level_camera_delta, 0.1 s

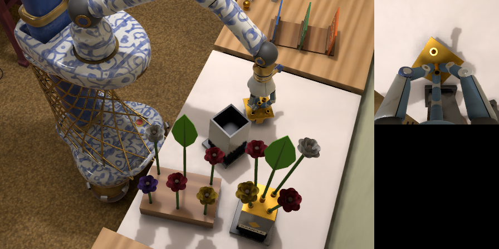R 246 1167 830, 6 100 -2, 23 -3 -97, 9, tips 0 -13 145, 12 7 145, -10 5 145. Base. Camera 1239, 0 84 54, 100 0 0

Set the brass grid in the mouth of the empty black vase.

R500495500500500500491t500511494i485490490m515494491
